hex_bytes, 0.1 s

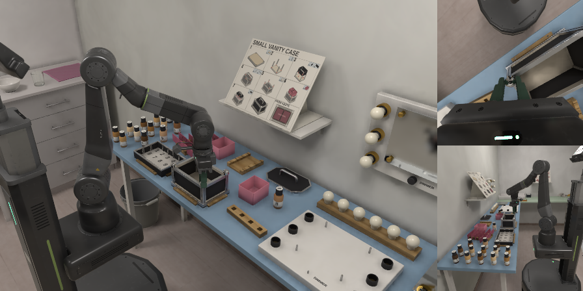R -55 800 1122, 0 100 0, -22 0 98, 23. Base. Camera 908, 0 50 87, 100 0 0

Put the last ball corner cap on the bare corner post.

800800800800800800A8E800800800
